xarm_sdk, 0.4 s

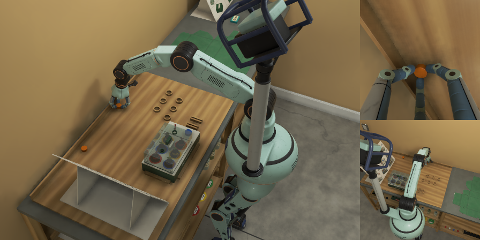R 692 53 893, 21 0 -98, -58 81 -12, 26, tips 0 -20 147, 19 11 147, -17 10 148. Base. Camera -213 1238 2313, 29 -63 -72, -90 -44 2
arm.set_servo_cartesian([691.9, 53.0, 893.0, -173.0, 9.6, -143.2])
arm.set_gripper_position(154)
arm.move_thumb(0.0, -20.3, 147.5)
arm.move_index(19.3, 11.2, 147.3)
arm.move_middle(-17.1, 10.4, 147.7)
base.move(0.0, 0.0, 0.0)

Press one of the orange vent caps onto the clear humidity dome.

arm.set_servo_cartesian([691.8, 53.0, 892.5, -173.0, 9.6, -143.2])
arm.set_gripper_position(0)
arm.move_thumb(0.0, 0.0, 137.1)
arm.move_index(-4.9, -3.9, 132.2)
arm.move_middle(5.8, -2.6, 132.9)
base.move(0.0, 0.2, 0.0)
